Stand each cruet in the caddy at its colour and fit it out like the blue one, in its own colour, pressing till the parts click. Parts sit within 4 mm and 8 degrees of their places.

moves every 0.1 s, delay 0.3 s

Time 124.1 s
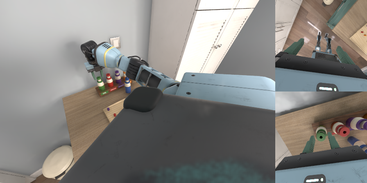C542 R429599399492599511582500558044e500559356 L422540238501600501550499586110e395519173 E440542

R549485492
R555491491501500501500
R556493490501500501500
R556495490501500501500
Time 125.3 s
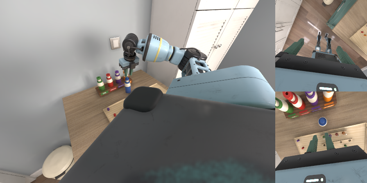C542 R488589389486597519581500558026e565551360 L421540238501600501550499586110e395519173 E440542

R513541498501500501500
R507535498501500501500
R504528499
R501518500
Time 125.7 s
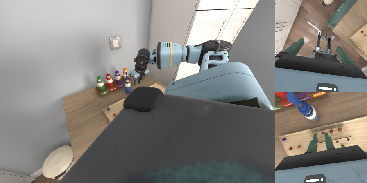C542 R500606387485596522582500558026e580540352 L421540238501600501550499586110e395519173 E440542

R500511500
R500506500
R500502500
hold
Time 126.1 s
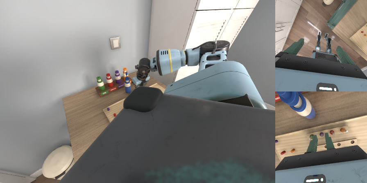C542 R501617387484596523582500558026e580540352 L421540238501600501550499586110e395519173 E440542

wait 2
R500504500
R500510500
R499517499
R499520499
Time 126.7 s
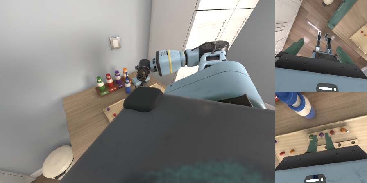C542 R502618387484596523582500558026e580541353 L421540238501600501550499586110e395519173 E440542

R500518500
R500514500
R500510500
R500506500
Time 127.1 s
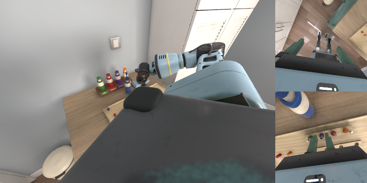C542 R501625387484596523582500558026e578543354 L421540238501600501550499586110e395519173 E440542

R500503500
hold
hold
R500500500500500500474
